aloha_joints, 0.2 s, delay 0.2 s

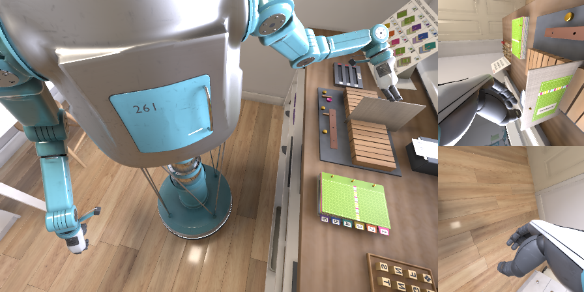R joints -22 18 7 79 2 -48 7, 145 -444 619, -51 -21 -84, 86 -24 -46, 40, tips 15 19 125, 21 74 125, 4 75 126. L joints -21 40 86 55 84 -77 -141, 134 797 942, 42 64 -64, -84 55 0, 12, tips 16 -34 124, 21 -60 125, 5 -61 125. Torso joints 382. Base. Camera 453 2 1464, -52 18 -84, 33 94 0
[-0.359, 0.704, 1.503, 0.957, 1.473, -1.342, -2.462, 0.12, 0.016, -0.034, 0.124, 0.021, -0.060, 0.125, 0.005, -0.061, 0.125, -0.392, 0.317, 0.121, 1.384, 0.029, -0.831, 0.118, 0.42, 0.015, 0.019, 0.125, 0.021, 0.074, 0.125, 0.004, 0.075, 0.126, 0.382, 0.000, 0.000, 0.000]

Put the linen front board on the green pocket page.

[-0.315, 0.730, 1.480, 0.804, 1.476, -1.315, -2.588, 0.13, 0.016, -0.033, 0.124, 0.021, -0.060, 0.125, 0.005, -0.060, 0.125, -0.392, 0.317, 0.121, 1.384, 0.029, -0.831, 0.118, 0.42, 0.015, 0.019, 0.125, 0.021, 0.074, 0.126, 0.004, 0.075, 0.126, 0.382, 0.000, 0.000, 0.000]
